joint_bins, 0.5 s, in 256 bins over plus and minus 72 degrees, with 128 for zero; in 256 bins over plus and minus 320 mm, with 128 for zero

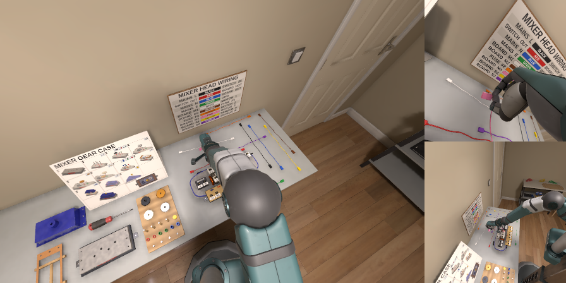R joints -96 57 88 -13 2, -31 681 173, -5 18 -98, -7 98 18, 0, tips 15 44 107, 19 52 110, 7 45 63. Torso joints 813. Base. Head 82 58. Camera -51 241 931, 7 52 -85, 99 -14 0

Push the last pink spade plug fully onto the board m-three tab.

126 157 88 153 152 0 128 128 128 128 128 128 128 128 128 128 128 128 128 128 128
